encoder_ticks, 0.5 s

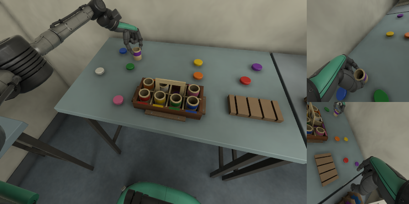R joints 126 82 -104 113 91 -61 -6, 519 -319 189, 9 -14 -99, 82 58 -1, 28, tips 15 17 124, 15 76 126, 7 44 74, -10 40 66, -21 39 60. L joints 86 35 -69 42 103 -62 -28, 700 258 50, -13 -22 -97, -86 51 0, 21, tips 15 -22 124, 16 -71 125, 6 -44 73, -10 -41 64, -21 -40 58. Torso joints 193. Base. Camera 158 20 429, 56 18 -81, 24 -97 -5
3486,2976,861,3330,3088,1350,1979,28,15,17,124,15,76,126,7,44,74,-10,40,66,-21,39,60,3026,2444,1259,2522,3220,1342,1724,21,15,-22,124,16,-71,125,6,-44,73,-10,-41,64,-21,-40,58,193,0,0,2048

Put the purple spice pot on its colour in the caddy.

3486,2977,861,3331,3088,1350,1979,28,15,17,124,15,76,126,7,44,74,-10,40,65,-21,39,60,3028,2482,1258,2617,3209,1334,1771,6,16,-37,121,17,-58,123,6,-44,67,-10,-40,59,-20,-41,54,193,0,0,2048
